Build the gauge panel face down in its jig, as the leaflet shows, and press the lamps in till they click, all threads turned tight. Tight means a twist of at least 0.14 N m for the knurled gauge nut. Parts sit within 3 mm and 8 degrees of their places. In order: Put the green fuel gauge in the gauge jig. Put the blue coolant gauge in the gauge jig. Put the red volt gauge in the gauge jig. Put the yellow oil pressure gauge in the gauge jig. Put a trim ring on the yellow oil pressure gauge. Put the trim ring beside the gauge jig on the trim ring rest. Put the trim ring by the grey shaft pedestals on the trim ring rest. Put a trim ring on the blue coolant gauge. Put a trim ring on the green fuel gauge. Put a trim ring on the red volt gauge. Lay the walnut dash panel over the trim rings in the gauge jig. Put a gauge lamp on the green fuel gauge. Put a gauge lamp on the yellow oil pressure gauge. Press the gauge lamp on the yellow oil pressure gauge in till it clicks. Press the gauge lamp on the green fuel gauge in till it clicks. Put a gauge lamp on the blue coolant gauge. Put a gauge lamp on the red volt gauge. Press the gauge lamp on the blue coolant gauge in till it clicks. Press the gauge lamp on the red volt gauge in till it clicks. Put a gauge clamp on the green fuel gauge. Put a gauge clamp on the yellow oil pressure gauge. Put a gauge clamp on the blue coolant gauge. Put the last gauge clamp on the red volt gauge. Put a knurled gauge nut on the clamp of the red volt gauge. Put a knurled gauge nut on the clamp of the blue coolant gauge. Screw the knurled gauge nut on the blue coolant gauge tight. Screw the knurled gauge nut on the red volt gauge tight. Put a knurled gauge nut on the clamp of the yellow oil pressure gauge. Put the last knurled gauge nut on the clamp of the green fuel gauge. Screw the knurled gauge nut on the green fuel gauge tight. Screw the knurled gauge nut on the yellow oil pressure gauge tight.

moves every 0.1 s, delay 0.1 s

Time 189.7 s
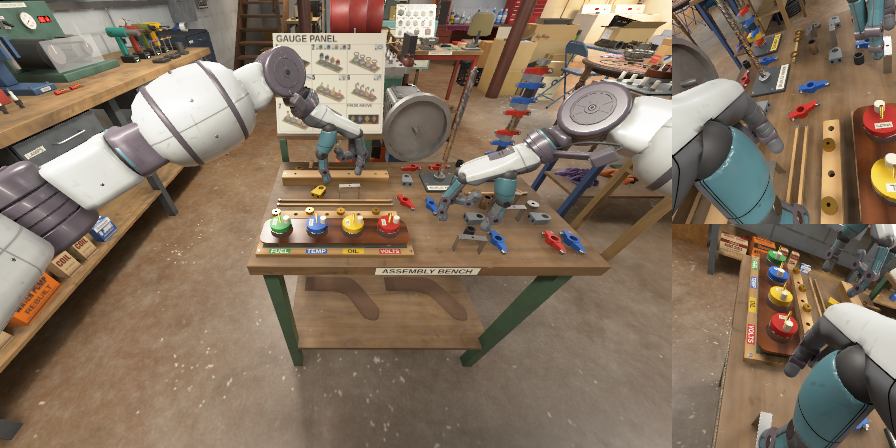C544 R574587345493599485404498528043t521514653i521601655m508554593e662537254 L506581384506598484406500465043t521485653i521399654m509446592e398554313 E500543

R516514497496489501500 L514508531497521498500
R507515498498495499500 L511515524498516498500
R502511499 L506523515499511499500
L503527508499506500500e516507503
R499500500500500500500 L500525504
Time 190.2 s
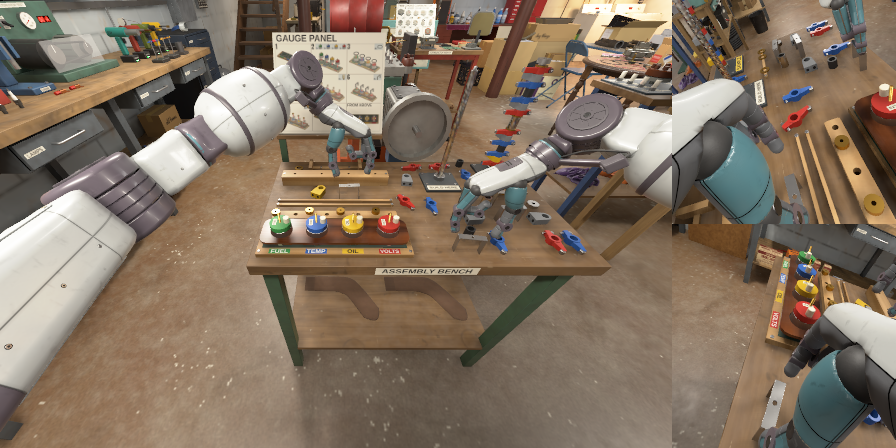C544 R578593345494598481402498518043t521514653i521601655m508554593e661539256 L511588395505597478401503490043t521485653i521399654m509446593e417555320 E500543

L500519501
L500510500
hold
hold
hold
hold
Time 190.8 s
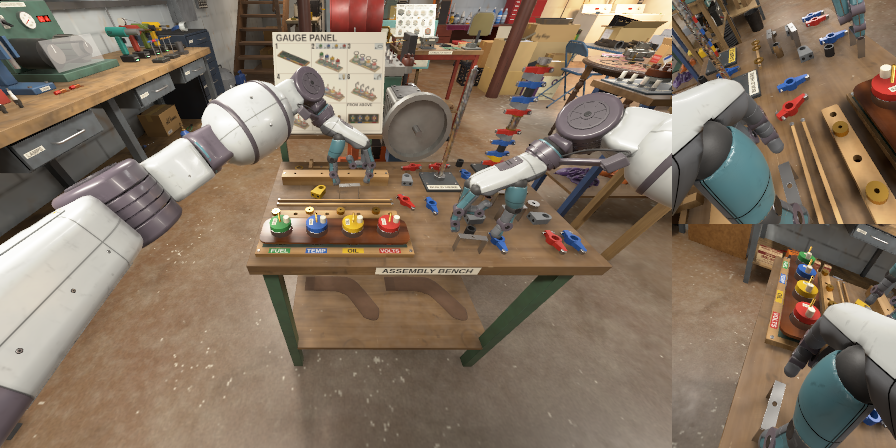C544 R578592344494598481402498518043t521515653i521601655m508554593e661539256 L511595395504597478400502491043t521485653i521399654m509446593e419557320 E500543

R500500499
R500500498
hold
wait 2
R500505499e500497500 L497506500500499500500
R501509498499499500500 L496511500
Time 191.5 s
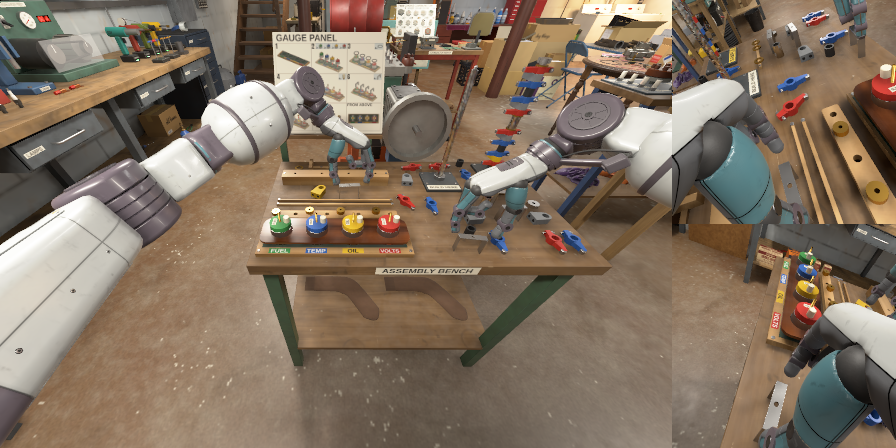C544 R578592344494598481402498518043t521515653i521601655m508554593e661539255 L511595395504597478400502491043t521485653i521399654m509446593e418558319 E500543

R501511498 L496513500500499500500
R500511499t500502500i500498500 L499511500t500498500i500502500
R500507500t500505500i500495500 L500508500t500495500i500505500
Rt500505500 Lt500495500i500505500
R500500500t500505500i500495500 Lt500496500i500505500
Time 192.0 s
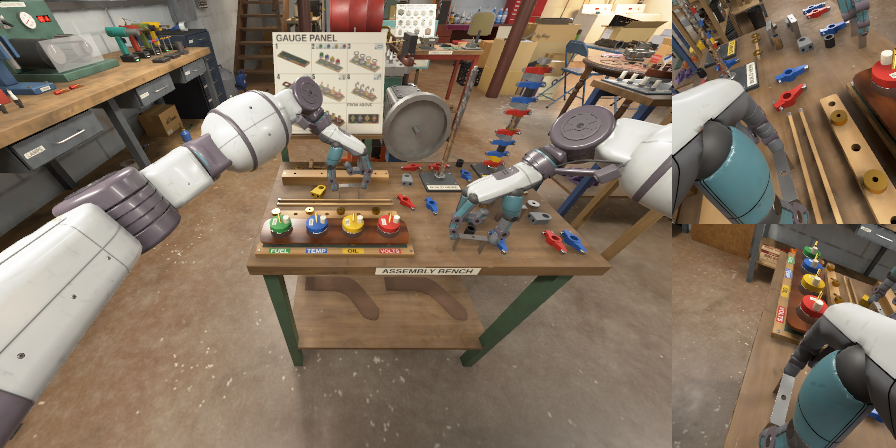C544 R578597343494598480402498517040t521516653i521599655m508554593e661540255 L509600395504597478401502489040t521483653i521401654m509446593e417560319 E500543

Rt500499500i500499500 Lt500499500i500502500
Rt501505499i501494499m500500499 Lt500493500i501507500m500500498
Rt501510499i502489499m500499496 Lt501487499i502512499m500501496
Rt501515498i502486498 Lt501486498i502513498
R500498500m500500496 L500498500t501485498i502515498m500500496
R500488500t500515498i501486498m501500496 L500488500t501485498m500500496
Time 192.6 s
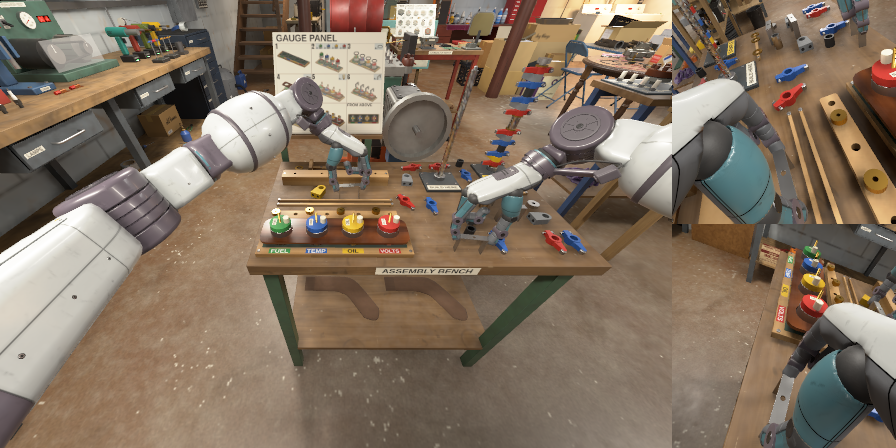C544 R578597343494598480402498517035t522519653i522595654m508553589e661540256 L509600395504597478401502489035t521481653i522404654m509446589e417560319 E500543

R500475500m501500496 L500475500m500500496
R499461500m500500496 L498461499500499500500m500500496e495480502
R496453500500502500500t501515498m500500496 L495453496500496500500e488477501
R485454501500509500500 L487457488500488500500m500500496e467484493
R473462503500516500500m500500497e500486500 L478470480500480500500e447493483
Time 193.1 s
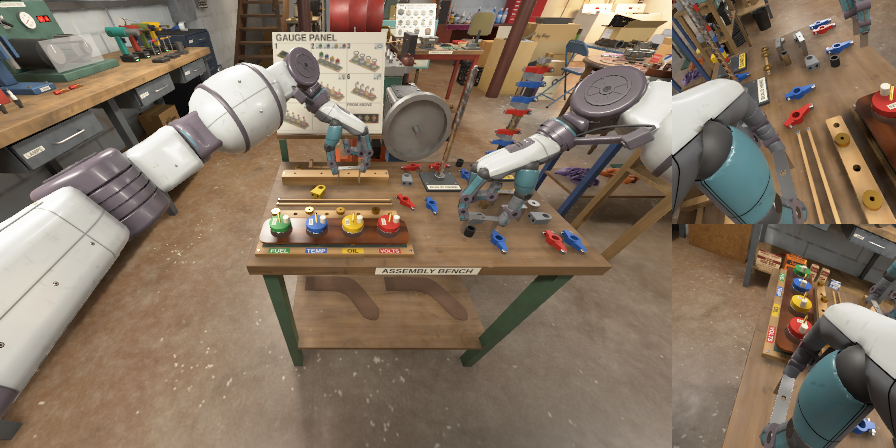C544 R577580343494598480402498520035t521519653i521595654m509554583e661536255 L508583394505597478401502485035t521480653i522405654m509446583e415553319 E500543

R462477504499522500500e500489500 L471485475500474500500
R456490505500526500500m500501498e500492500 L470494473500472500500m500499498
R454500505500528500500e498495504 L471501471500472499500
R454501505500528501500m500502498e497493506 L473502471500473499500
R454500505501528501500 L472500471500473499500
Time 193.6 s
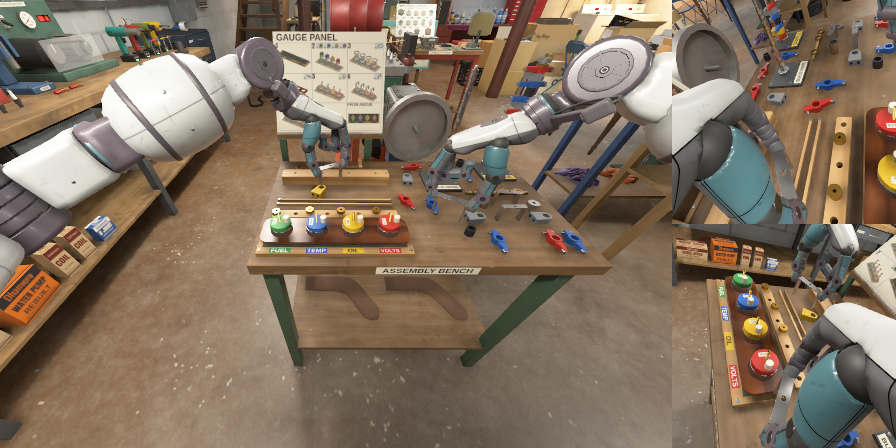C544 R554572346486598484422499563035t521519653i521595654m509555579e660530258 L493578379514598484421501438035t521480653i522405654m509445579e380551303 E500543

R453500505501528500500 L472498471500473499500
R453501504501528500500 L471501471499472499500
R452501505501528500500e480488532 L472500472499472500500
R453501506501528500500e476488537 L472500472499473500500
R454500506501527500500e468488543 L472499472500473500500
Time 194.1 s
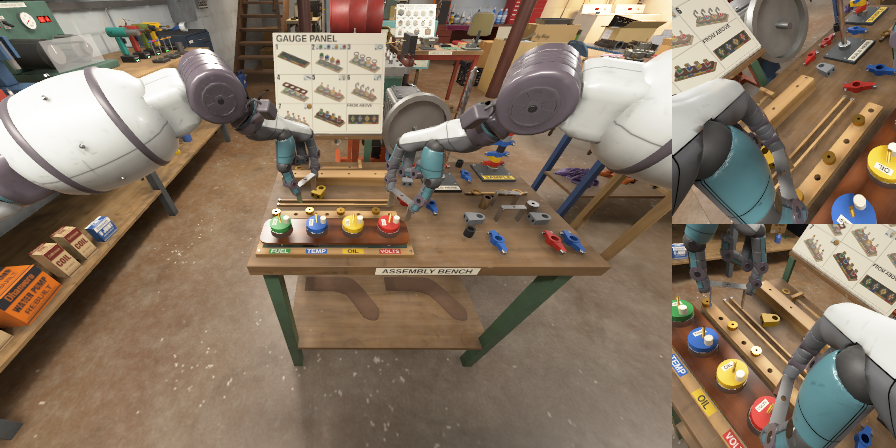C544 R529572349480598493463499593036t521519653i521595654m509556578e652525272 L479577365521598492461501408036t521480653i522405654m509445579e360548287 E500543

R456500505501526500500e465490544 L472499472500473500500
R459502504501524499500e462491544 L474500473499474500500
R469509503501518499500e468497535 L478503477499477500500
R480516502501511499500e476501524 L484506483499482501500
R491520501500506500500e489506512 L492512490499490501500
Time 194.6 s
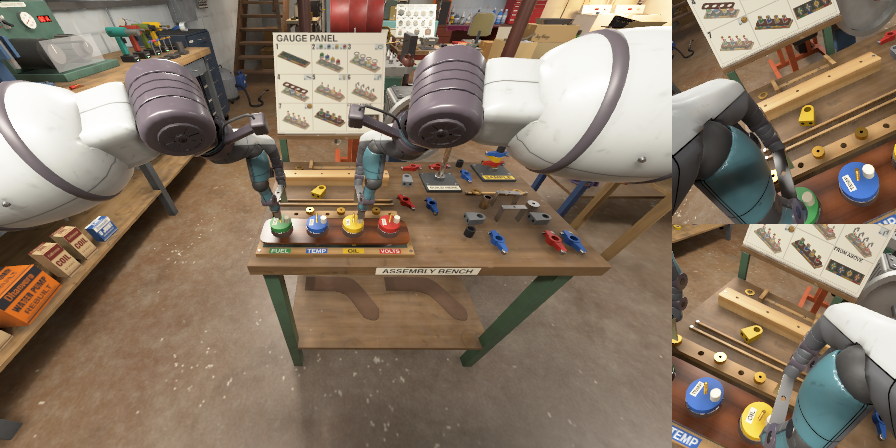C544 R512573352479598501497498600036t521519653i521595654m509556578e638522289 L467578353523597501500501400036t521480653i522405654m509445579e353547278 E500543

R498517501 L497514496499496501500
R500511500 L499511499
L500504500
hold
hold
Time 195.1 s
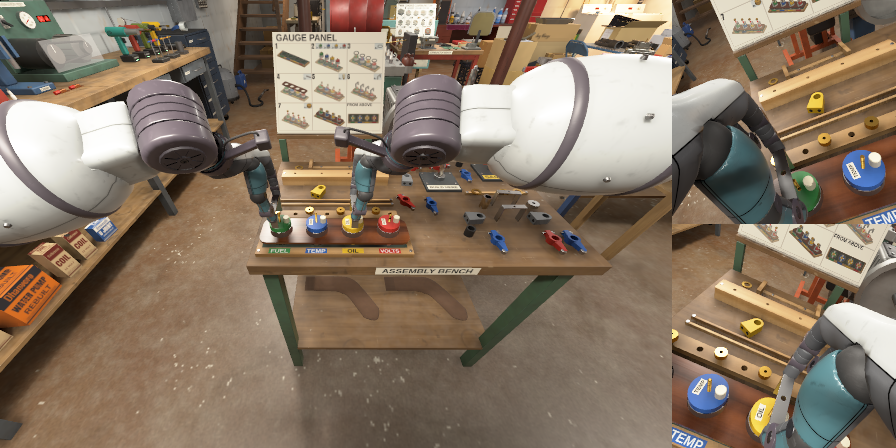C544 R510579352479598502500498600036t521519653i521595654m509556578e635524292 L465582351522598502506500400036t521480653i522405654m509445579e351548276 E500543

R500504501501500500500 L502505502500501501500
R500508502 L504511503500502502500
R500511502501500500500 L504515502t502485498m500499500
R500511502 L502514501
R500511500 L500509500
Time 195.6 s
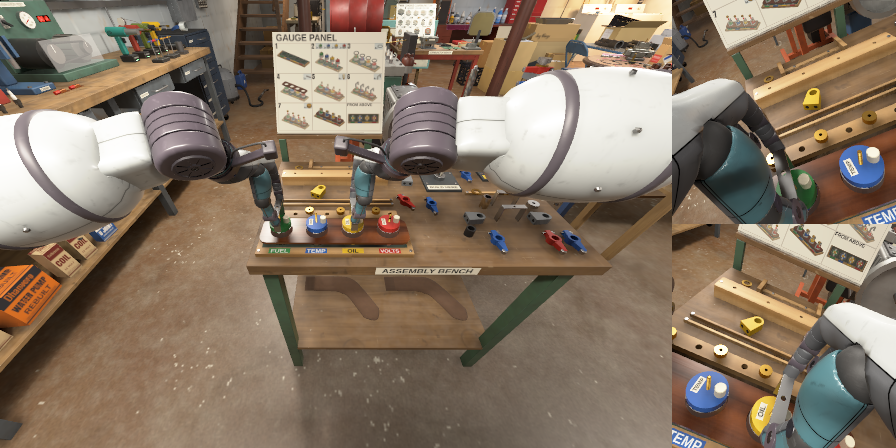C544 R510583352479598503500497600036t521519653i521595654m509556578e634527292 L466587352520598501504500400036t522480653i522405654m509444579e352551277 E500543

R500509500
R500506500
hold
hold
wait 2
R500502500 L500502499501500499500
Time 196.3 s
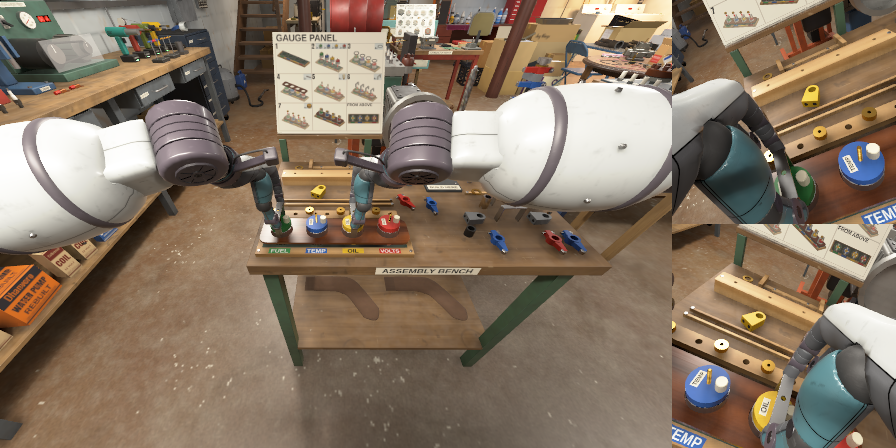C544 R510586353479598503500497600036t521519653i521595654m509556578e634528293 L466588352520598501504500400036t522480653i522405654m509444579e352551277 E500543

R500504500e500497500 L499504499
R500506499e500499500 L499506499
R500505500 L500506500500500499500
R500507500 L500507500
R500505500 L500506500
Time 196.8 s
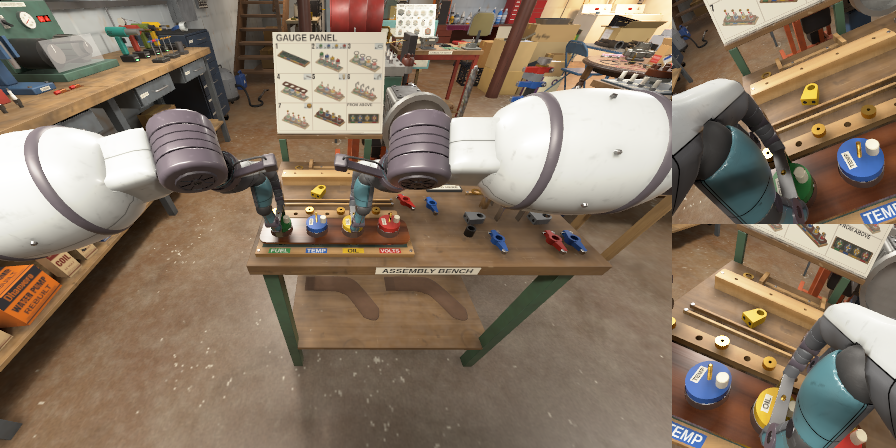C544 R510588353479598503500497600036t521519653i521595654m509556578e634529293 L466591351522598502504501400036t522480653i522404655m509444579e351553276 E500543

L500503500
hold
hold
R500502500t501511499i501489499 Lt501489499i501511499
Rt500504500i500496500 Lt500496500i500504500
Rt500499500i500501500 Lt500501500i500499500
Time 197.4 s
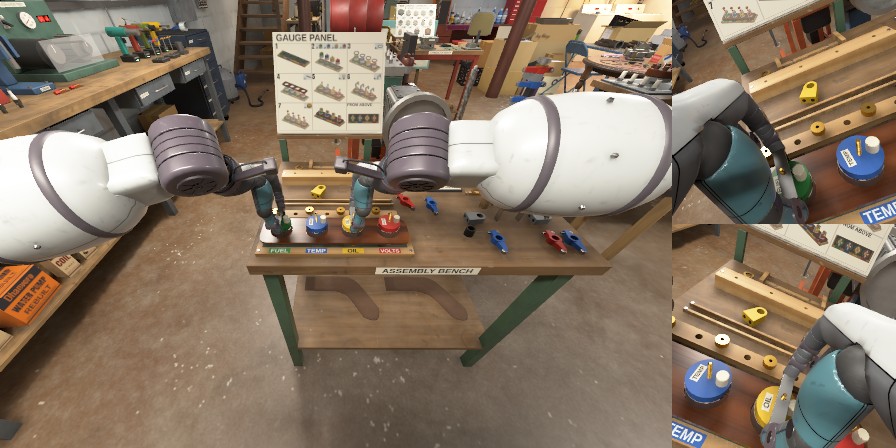C544 R510589353479598503500497600036t521520653i521596654m509556578e634529293 L466592351522598502504501400036t522480653i522404655m509444579e351553276 E500543

hold
Rt500499500 Lt500501500
Rt500499500i500501500 Li500499500
Rt500497500i500503500 Lt500503500i500497500
Rt500496500i500504500 Lt500504500i500496500
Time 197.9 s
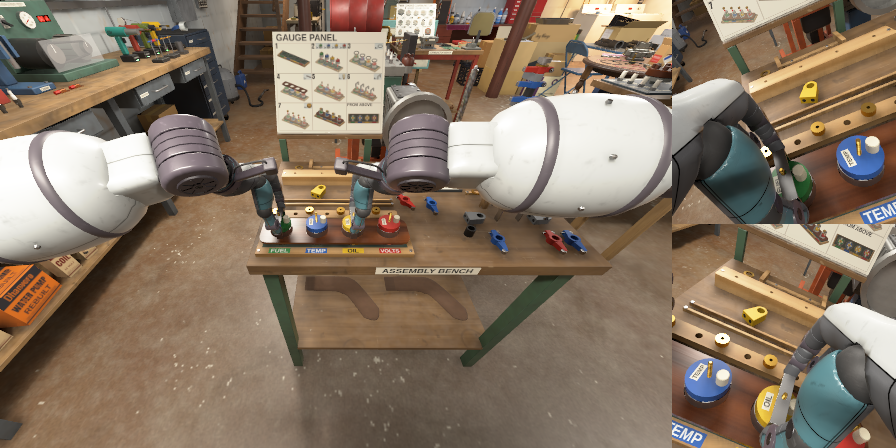C544 R510589352479598503500497600039t521518653i521598654m509556578e634529293 L466592351522598502504501400039t522483653i521402655m509444579e351553275 E500543

Rt500497500i500502500m500499502 Lt500503500i500498500m500501502
Rt500499500m500499507 Li500499500m500501507
R500498500 L500499500t499500500m500502509
R502489501m500500507 L500490500m500501509e499492501
R507480502500503500500m500500507 L499479500m500500507
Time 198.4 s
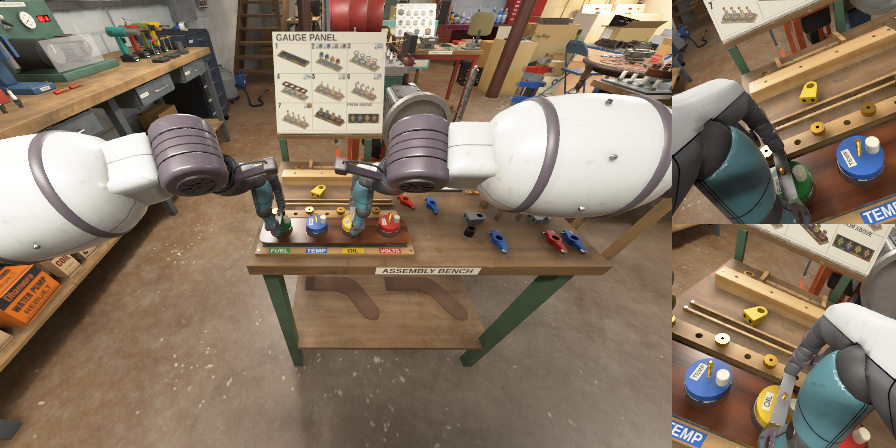C544 R510589352479598503500497600043t522514653i521601654m509555585e635528292 L466591351522598502504501400043t522486653i521399655m509446587e351552276 E500543

R522480506500510500500m500500506 L499468503500504502500
R538487510500517500500m500500504e513493486 L499466506501510503500
R548494514500521500500m500500502e516495483 L499476511501517504500
R550498515500522500500e514497484 L497491515501522506500m500500501
R550501515500522499500e514501485 L496500517501524506500
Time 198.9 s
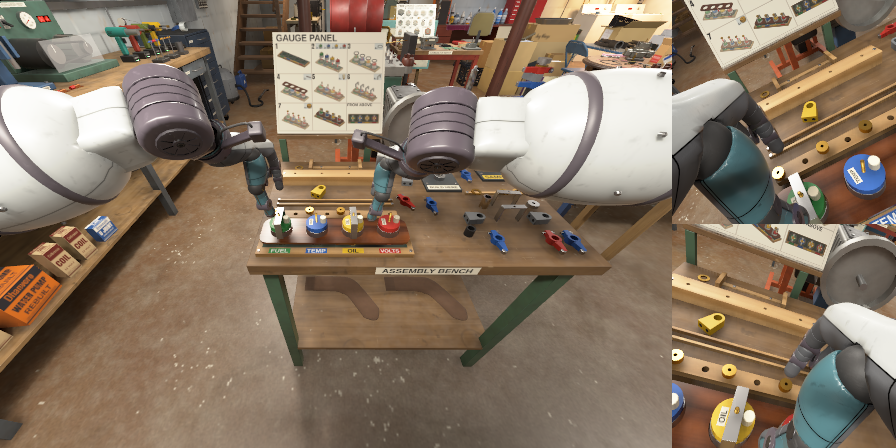C544 R524582357479598508521497598043t522514653i521601654m509555592e640526287 L466578354518598501491502400043t521486653i521399655m509446592e351546277 E500543

R551501516500523499500e513501486 L496501516502525506500
R551500516499523499500e511502488 L497500516502525506500
R552500516500523499500e509500489 L497500515502524506500
R551501515500523499500e507500491 L497501514501522505500
R551500515500523500500e507501491 L497500512501520505500
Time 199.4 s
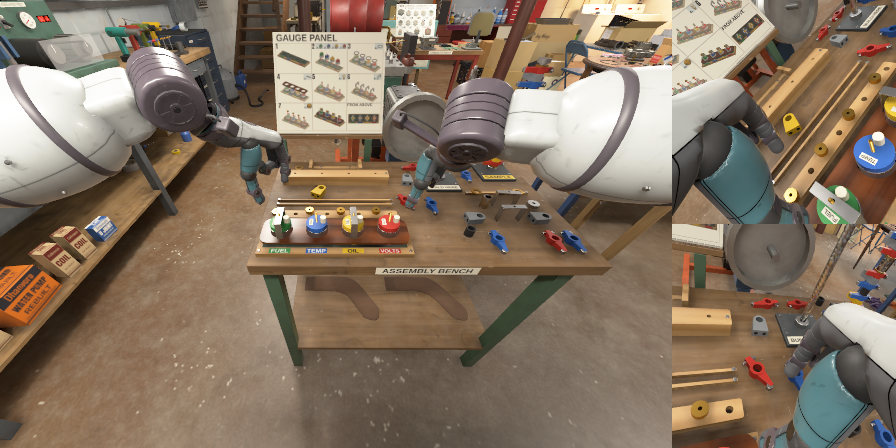C544 R553582366484598515561497579043t521514653i521601654m509555592e647526278 L463578363506600498445502416043t521486653i521399655m509446593e353545279 E500543

R550500515500523500500e504501494 L498500509501515504500
R551501516500523499500e504501495 L499500506501510502500
R551500516500523499500e501500498 L500499503
R551501515499523499500e502502498
R551500516500523499500e500501500 L500499501500500500500
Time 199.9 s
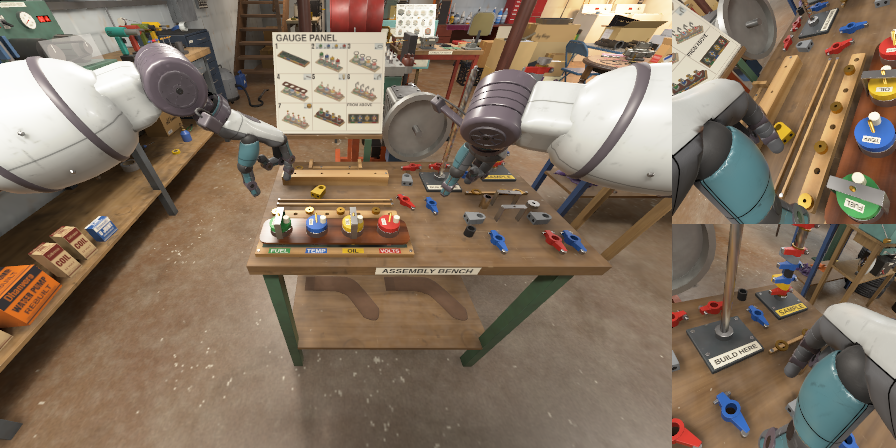C544 R580581374491598520588498548043t521514653i521601654m509555592e650527275 L462578367501600499430500429043t521486653i521399655m509446593e355545281 E500543

R551501516500523499500e499500501 L500500500
R550500516500523499500e497500504 L500500500
R550500516500522499500e497500504
R549502516500522499500
R546503516500521499500
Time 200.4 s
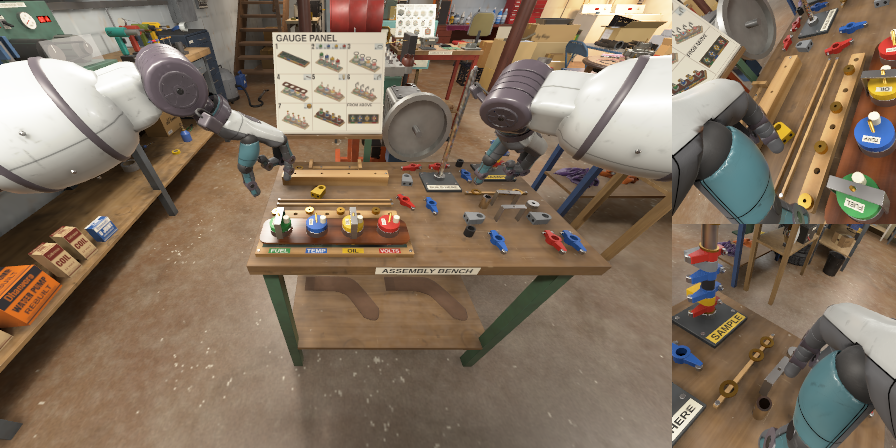C544 R604582381499598521599499513043t521514653i521601654m509555592e649527276 L462579367501600499430500429043t521486653i521399655m509446593e355545282 E500543

R535514511500516499500
R522521508500510499500
R510523504e498505503
R503519501
R500511500
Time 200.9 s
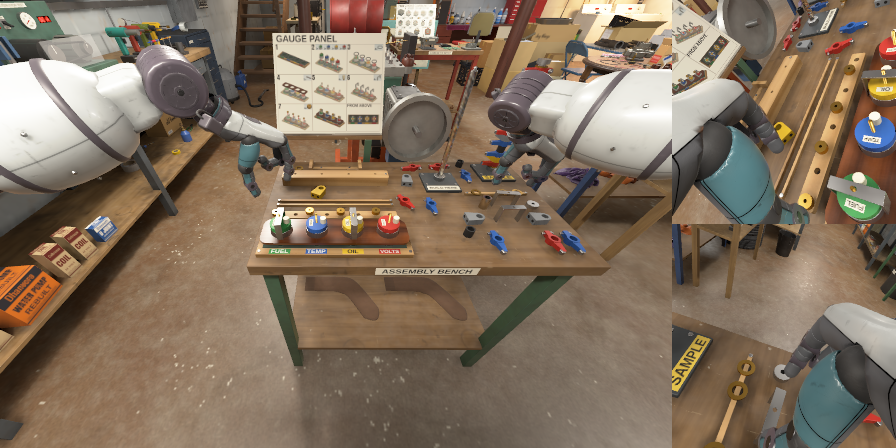C544 R620589386504598521599498489043t521514653i521601654m509555592e647531278 L462579367501600499430500429043t521486653i521399655m509446593e355545281 E500543

hold
hold
R500500500500501500500
hold
hold
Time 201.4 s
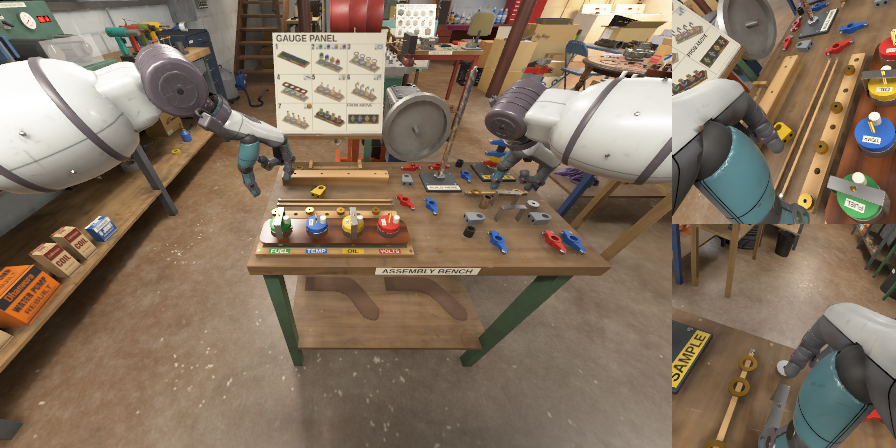C544 R620591387505598521599498488043t521514653i521601654m509555592e647531279 L462578367501600499430500429043t521486653i521399655m509446593e355545282 E500543

R501506499
R501511498500501500500
R501514499
R501511500t500502500i500498500
R500507500t500505500i500495500
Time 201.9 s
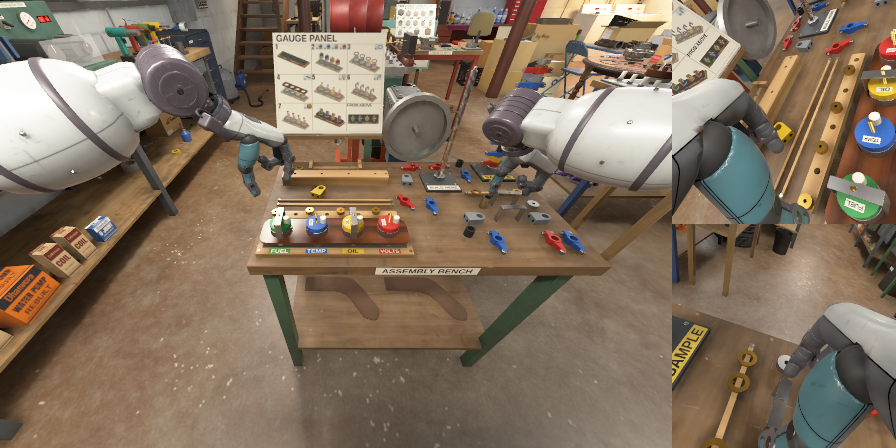C544 R621596386505598521599498487043t522515653i521600654m509555592e647533279 L462578367501600499430500429043t521486653i521399655m509446593e355545281 E500543

Rt500505500i500495500
Rt500505500i501495500
Rt500501500i501498500
Rt500506500i501493500m500500498
Rt501512499i501488499m500499496
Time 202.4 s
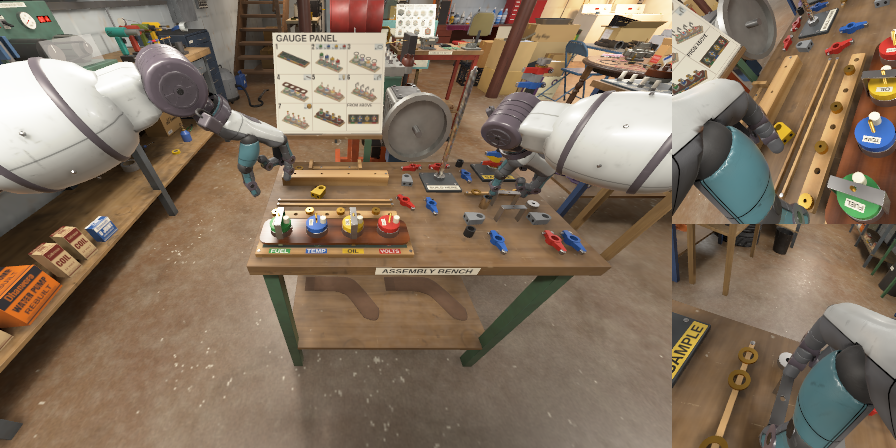C544 R621597386505598521599498487037t521518653i522597655m509555592e647534279 L462578367501600499430500429043t521486653i521399655m509446593e355545281 E500543

Rt501514498i501486498
R500498500t501516498i501485498m500500496
R500488500i502485498m500500496
R500476500m500500496
R499461500m500500496e501484498
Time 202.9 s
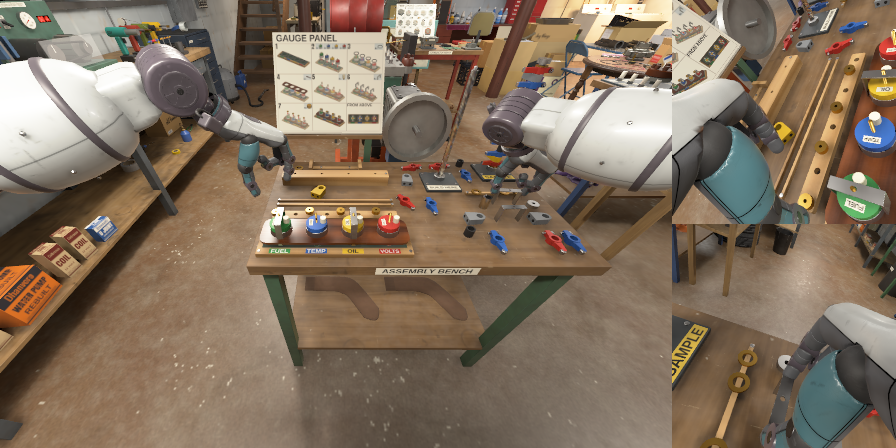C544 R621594386505598521599498487035t521519653i521595655m509554586e647533279 L462578367501600499430500429043t521486653i521399655m509446593e355545281 E500543

R496453499500499500500e500480499
R484454495500495500500m500500496e501481497
R471463492500489500500e501486497
R459478489500484500500e501490497
R452491487500482500500t502515498m500501498
